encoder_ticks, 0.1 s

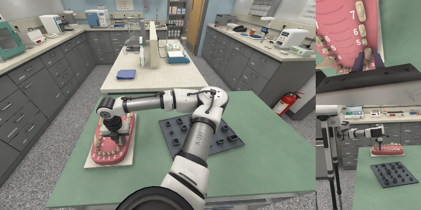R joints 39 100 -93 127 96 -82 87, 585 159 78, -1 -1 -100, 2 -100 1, 28. Torso joints 669. Base. Head -3 42. Camera 254 -5 607, 74 -5 -67, -6 -100 0
2490,3181,993,3498,3144,1110,3037,28,669,0,0,2048,2008,2526

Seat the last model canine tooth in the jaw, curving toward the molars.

2519,3206,1056,3500,3201,1075,3015,28,670,0,0,2048,2009,2526
